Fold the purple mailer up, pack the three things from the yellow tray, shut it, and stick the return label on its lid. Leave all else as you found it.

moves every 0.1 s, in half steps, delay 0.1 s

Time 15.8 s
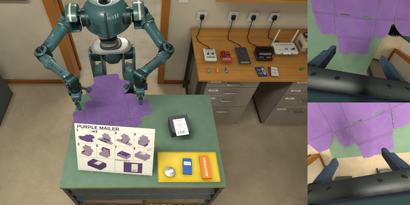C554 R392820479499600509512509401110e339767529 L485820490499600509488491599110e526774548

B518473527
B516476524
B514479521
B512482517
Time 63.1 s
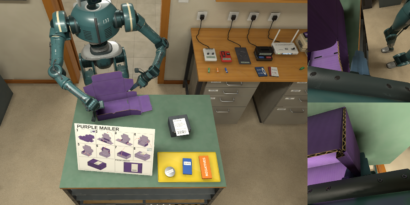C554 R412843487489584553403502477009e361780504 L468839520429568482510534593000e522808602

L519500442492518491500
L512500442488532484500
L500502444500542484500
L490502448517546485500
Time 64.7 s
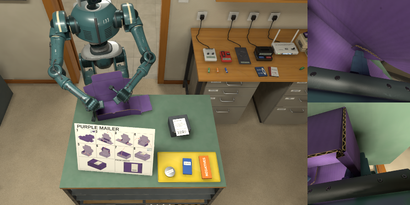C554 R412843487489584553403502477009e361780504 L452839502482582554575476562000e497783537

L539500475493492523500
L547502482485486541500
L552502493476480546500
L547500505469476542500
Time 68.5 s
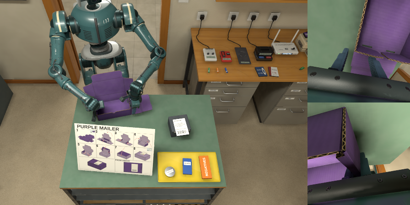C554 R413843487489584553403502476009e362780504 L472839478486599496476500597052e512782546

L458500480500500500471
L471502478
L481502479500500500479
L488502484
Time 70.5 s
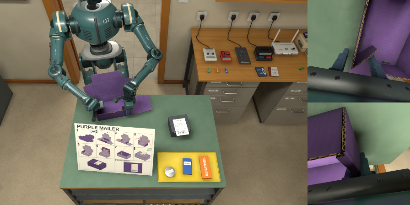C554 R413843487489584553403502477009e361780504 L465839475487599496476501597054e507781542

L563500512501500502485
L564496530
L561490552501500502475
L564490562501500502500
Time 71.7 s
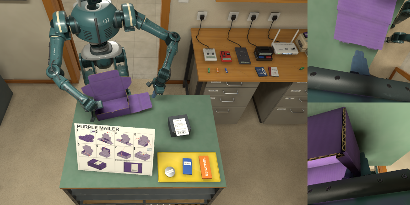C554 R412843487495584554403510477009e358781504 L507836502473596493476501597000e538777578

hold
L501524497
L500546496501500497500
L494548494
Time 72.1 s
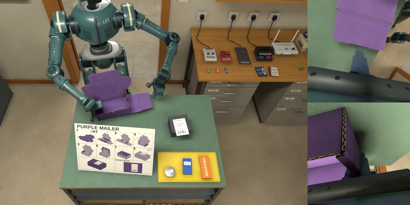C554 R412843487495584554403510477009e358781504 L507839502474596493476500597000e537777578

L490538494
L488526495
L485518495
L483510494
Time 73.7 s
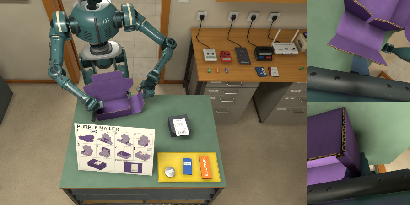C554 R412843487490584553403502477009e361781504 L489834497472596501457486589000e531780567

L474480499529454502500e486490473
L467470499527452498500
L462468499529454494510
L459472497531456493500
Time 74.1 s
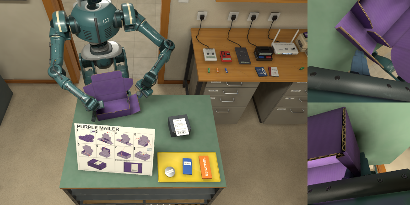C554 R412843487490584553403503477009e361780504 L483829497470595510429471564000e528779561

L456478493530456492523
L455486494532456491500
L458492495531458489522
L460500496529460485500
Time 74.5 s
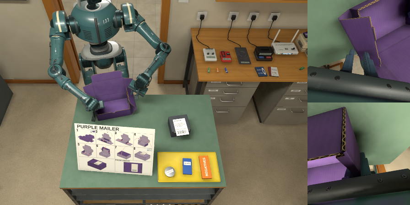C554 R412843487489584553403502477009e361780504 L474824496471593522411465530027e521778552

L463504496530460484521
L468508500529462483500
L470510504527464482518
L469514507527464482500e474490476
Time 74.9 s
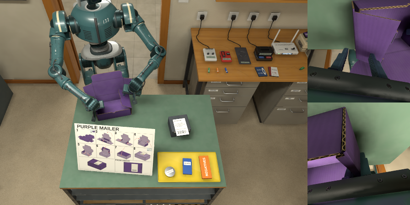C554 R412843487489584553403502477009e361780504 L466825496474590534403474495057e513778545

L470520508527466482500e475488478
L475534505521480488500e470502481
L480548502515494494485
L491552501513502495500
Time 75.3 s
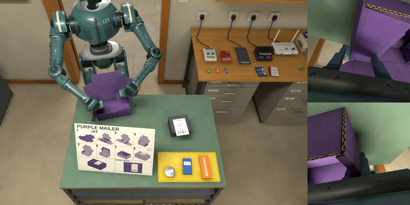C554 R412843487489584553403502477009e361780504 L460830498476586545404488473065e507777540

L502548499511504491471
L511540498512506488500
L512534500512506488472
L507522500509504492500
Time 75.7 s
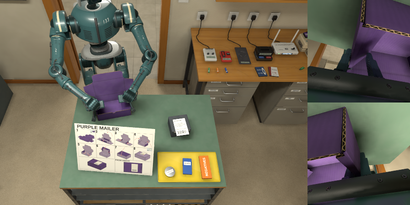C554 R412843487488584553403501477009e362780504 L461839498484583554403498476034e499779537

L501512502504500500490
L498506501501500502490
L500506500501500502490
L501504502501500502490
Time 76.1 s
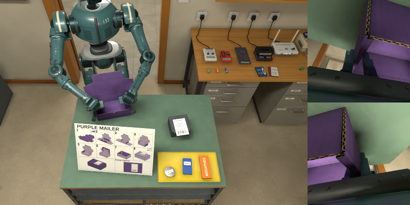C554 R412843487488584553403501477009e362780504 L462840499486581557403500476021e496780535

L501504502500500500490
L500504500501500497490
L500506500501500497490
hold
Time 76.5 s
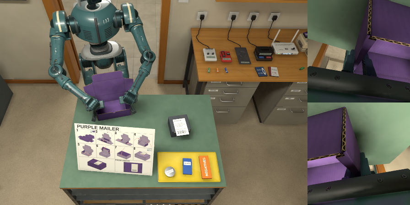C554 R412843487488584553403501476009e362780504 L463840499485581557403499476019e496780536

L500504500
hold
hold
hold
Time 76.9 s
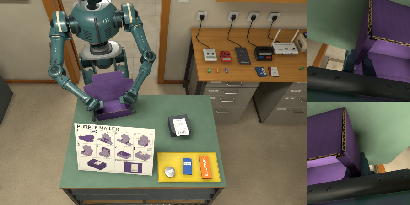C554 R412843487488584553403501476009e362780504 L463839499485581557403499476018e497780536

hold
L500502500
L500500500
L500498500
L500498500
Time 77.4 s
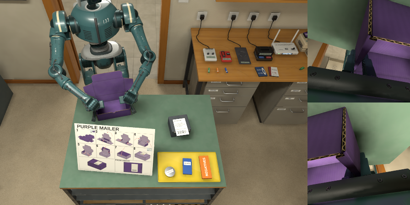C554 R412843487489584553403502476009e362780504 L463839499485581557403499476017e497780536

L500498500
L500498500
hold
hold
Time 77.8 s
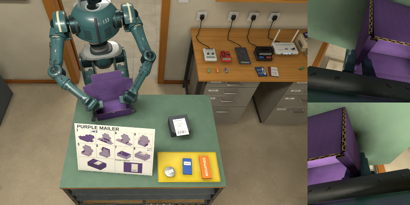C554 R412843487489584553403502476009e361780504 L463838499485581557403499476016e497779536

L500504500
L500510500
L499514498
L499518498
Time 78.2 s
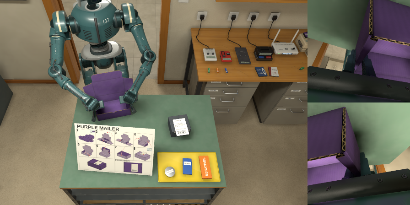C554 R412843487488584553403501476009e361780504 L463839499485581557403499476016e497780536

L499520498
L499524498
L499532498
L499538498
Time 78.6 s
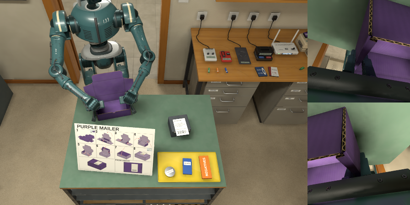C554 R412843487488584552403501476009e362780504 L463840499485581557403499476016e496780536

L499544498
L499550498
hold
hold
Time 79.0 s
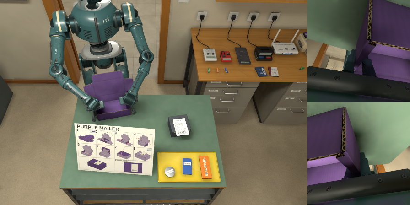C554 R412843487488584552403501476009e363780504 L463840499485580559403499477017e494780535

hold
hold
L499524498497500499500
L499508498500500500506
L499504498
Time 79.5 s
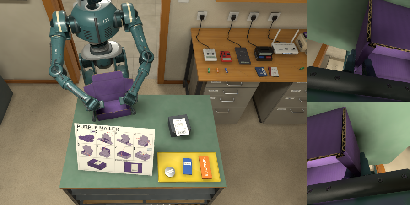C554 R412843487488584552403501476009e363780504 L463840499485580559403499477017e494780535

L499502498500500500510
hold
L501500497500500500483
L502500499
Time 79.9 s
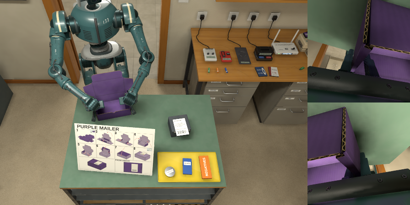C554 R412843487489584553403502476009e362780504 L462840499485579559403499477026e495781535

L502498499500500500479
L499498498
L499500498499500498495
L496500498
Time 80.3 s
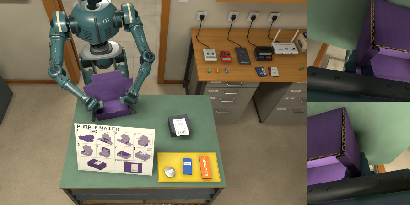C554 R412843487489584553403502476009e361780504 L464840499485580559403500477010e495780536

L495498496500500500507
hold
L501502497
L501508497
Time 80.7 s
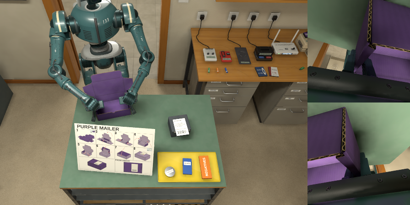C554 R412843487489584553403502476009e361780504 L463839499486580559403500477017e495780535

L501514497
L499518498
L499518498
L499518498
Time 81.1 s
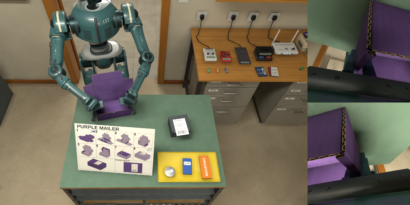C554 R412843487488584553403501476009e362780504 L463842499486580559403500477017e494781535

L499520498501500502500
L500524500
L500528500
hold
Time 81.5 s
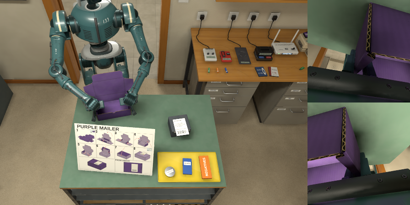C554 R412843487488584553403501477009e362780504 L463843498486581557403499477018e494781536

hold
hold
L498520504
L498520504511500503491
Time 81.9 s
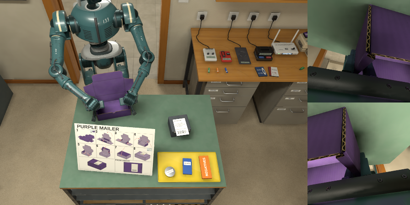C554 R412843487488584553403501477009e362780504 L463844498486583555403499477018e495781536

L498522504
L498524504511500503483
L493526504
L490530503512496505500
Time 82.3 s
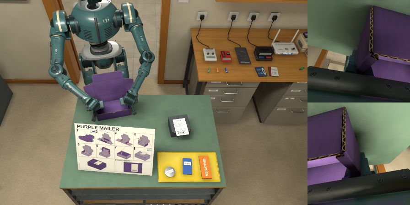C554 R412843487488584553403501477009e362780504 L464844498488583555402500478009e495781536

hold
hold
hold
L490532503
hold
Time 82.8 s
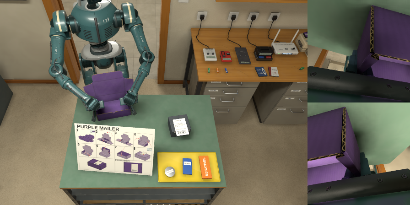C554 R412843487488584553403501477009e363780504 L464844498488583555402501478009e495781536

L490534503
hold
hold
hold
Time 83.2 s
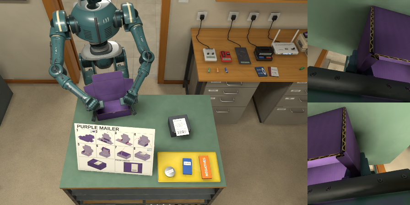C554 R412843487488584553403501477009e363780504 L464844498488583555402501478009e495781536

hold
L490534503513496506507
hold
L490534503513496506510
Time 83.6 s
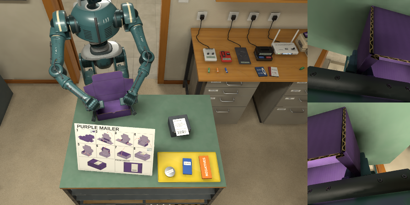C554 R412843487488584553403501477009e363780504 L464844498488583555402501478009e495781536

L490534503513496506503
hold
L493530509
hold
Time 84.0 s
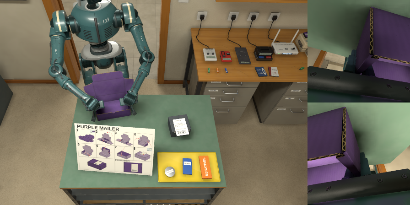C554 R412843487489584553403501478009e362780504 L464845497487584553403500477014e495782536

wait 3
R501510502503498498510 L494522506512500505507
R501506502503498498517 L498514504508500502516e492500495
R502502499502500499500 L499504503508500502500
R501494497500500500512 L500492500507502500504
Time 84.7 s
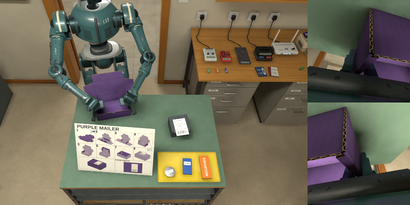C554 R413843487489584553403501478019e362781504 L464845497487585551403500476027e497781537

R503472489 L502466492505502501500
R504448484 L504440484
R506430478e511456487 L507428480
R504426475500502500500e509456488 L510428482502500499503e501452486
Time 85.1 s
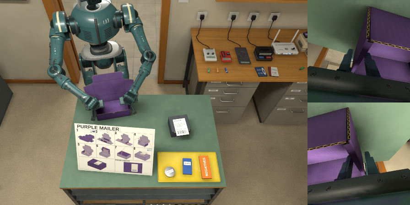C554 R413837485489584552403501478031e361778503 L464838494487584552403499477031e497778535

R487444478502514496500 L535428500e538440501
R470472485505526492500 L563434523498500501505e576438523
R462484487506532490500 L578458545495498503500e599446546
R463486489506532490500 L583480558494498506506e601468566
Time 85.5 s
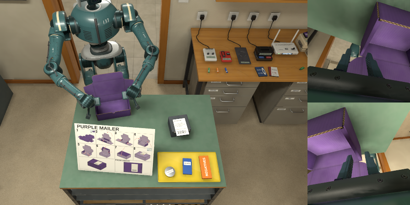C554 R411825480497584554401504488031e357772501 L472822494487585552403500477039e505766536

R463486492506532490500 L587490565492498507500e598488579
R463486492506532490503 L589492564492498507505e588490587
R463488496504532491500 L587492565491498505500
R464486498504532491500 L585492561491496505506
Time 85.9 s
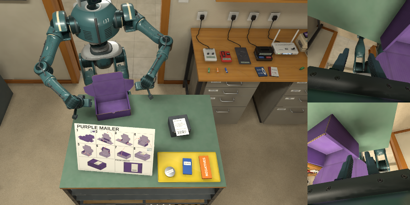C554 R403822478517581556401512512031e342773502 L490818507483587546403494476050e526761552

R463486503506532490500 L585492561491496505500
R463488508505532488500 L588492562491498505505
R463490512505532488500 L588492562491498505500
R464488514506532490503 L585492561491498508506
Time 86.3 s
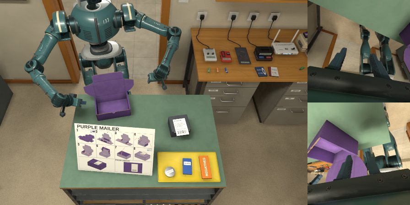C554 R395819479536578552409518536034e327775508 L509816520479590539404489474061e539759572

R465488516506532490500 L584492560490498506500
R465488519506532490500 L586490559491498505505
R463486520506532490500 L587490560491498505500
R462486518506532490503 L587492560491498505506
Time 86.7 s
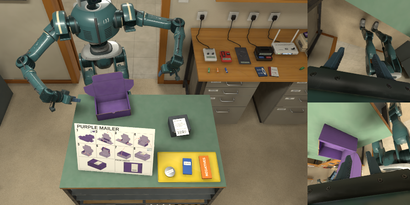C554 R387816482553573543422523558037e311775518 L528814534474591532405482474072e545757591

R464488517505532488500 L586492559491498505500
R464490514504530491500 L579492556491498505500
R477494509503518494500 L549494536
L516498511497500499500
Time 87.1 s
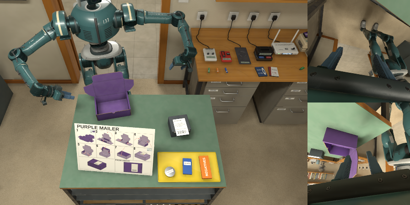C554 R379813486568567531440526576040e298772530 L547812547470592525406476473078e546754606

hold
hold
L500500500
hold
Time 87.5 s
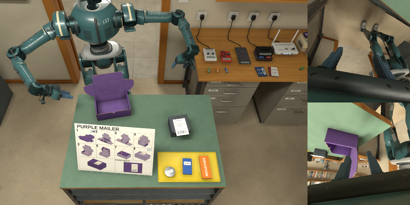C554 R378813486569566529442526577040e296772531 L549811548470592524406476474078e546754607

R498500501
R497500502 L500500500
hold
hold
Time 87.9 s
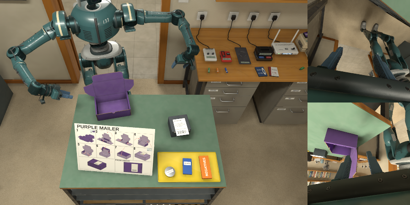C554 R378813486569566529442526577040e296771531 L549811548470592524406476474078e546754607

hold
B500501499
B499503496
R500500500 B498506492
L501500502 B497509487
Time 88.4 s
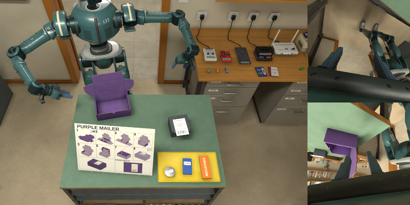C554 R377813487570566529443526578040e296771532 L549811548470592524406477475078e546754607

B497512483
B496515479
B496518475
B495521470
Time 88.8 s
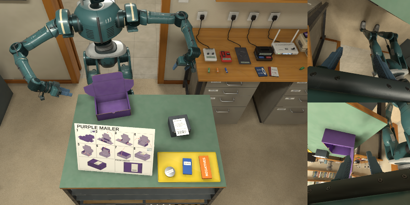C554 R376813492571566525447526581040e297771541 L551811543472592526405477480078e551754603

B494523467
B493525464
B493528461
B493530457
